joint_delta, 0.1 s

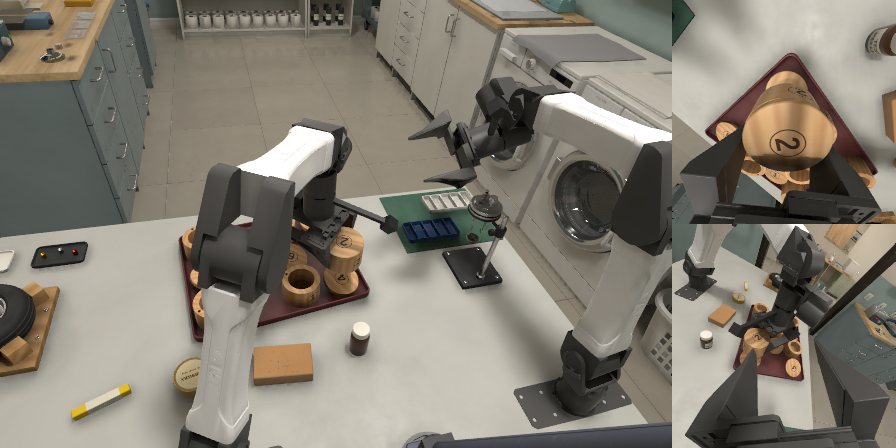R joints 6 10 87 58 22 76, 390 -92 299, 7 94 -34, 78 17 61, 75. L joints 33 27 75 71 91 78, 384 47 105, 11 -4 -99, -70 70 -11, 73. Camera -159 224 690, 71 -22 -67, -24 -97 6

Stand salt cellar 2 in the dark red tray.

R467461480491468511500 L484537449526500556493
